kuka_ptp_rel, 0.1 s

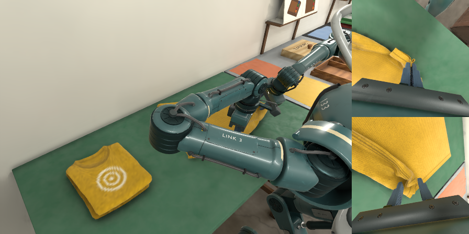R joints 100 46 -107 134 -120 88 20, 410 -183 43, 47 -17 -87, 82 -29 50, 38. L joints 104 41 -91 134 99 -90 113, 311 121 99, 8 3 -100, -34 94 0, 4. Torso joints 256. Base. Camera -10 649 638, 61 -50 -62, -65 -76 -1

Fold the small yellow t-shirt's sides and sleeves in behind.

R: PTP_REL {A1 -0.35, A2 -0.02, A3 -0.23, A4 -0.35, A5 -0.48, A6 -0.31, A7 -0.12}
L: GRIP(3.8)
